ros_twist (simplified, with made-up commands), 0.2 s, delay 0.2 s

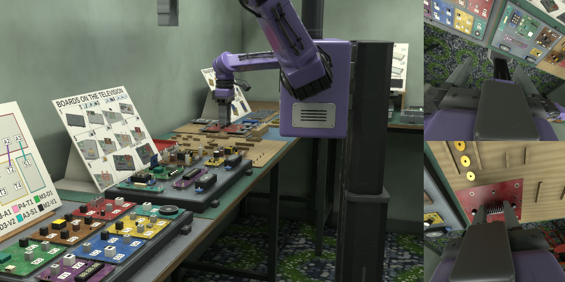R 331 -443 931, 0 0 -100, -20 -98 0, 39. L 407 195 1287, 0 0 -100, 0 -100 0, 94. Base. Camera 133 1513 1275, 12 -97 -21, -99 -13 1

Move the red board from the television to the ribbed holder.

right_twist: {linear: {x: -0.067, y: -0.134, z: -0.116}, angular: {x: 0.00, y: 0.00, z: 0.00}}
right_gripper: {position: 0.030}
left_twist: {linear: {x: 0.000, y: 0.000, z: 0.000}, angular: {x: 0.00, y: 0.00, z: 0.00}}
left_gripper: {position: 0.094}
cmd_vel: {linear: {x: 0.000, y: 0.000}, angular: {z: 0.00}}
